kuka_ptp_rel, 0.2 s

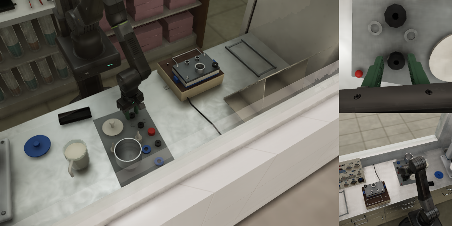R joints -9 47 95 0 38 -3, 529 7 25, 0 0 -100, 21 -98 0, 39. Torso joints 491. Base. Camera 1285 -295 1099, -50 34 -80, 52 85 3

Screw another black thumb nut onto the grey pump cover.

PTP_REL {A1 -0.13, A2 0.08, A3 -0.08, A4 0.00, A5 0.00, A6 0.13}
